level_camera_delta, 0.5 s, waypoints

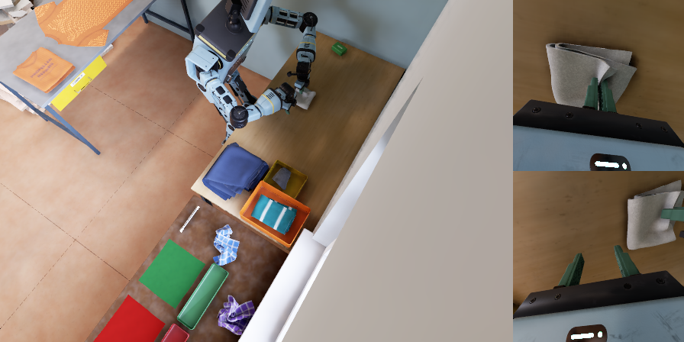R 159 1618 1101, 18 98 12, 48 -20 86, 56. L 243 1684 1274, 6 100 -6, 55 1 83, 5. Base. Camera 1725, -3 92 39, 100 3 0

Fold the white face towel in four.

R500500500500500499500 L514500519476502516495 B500500500
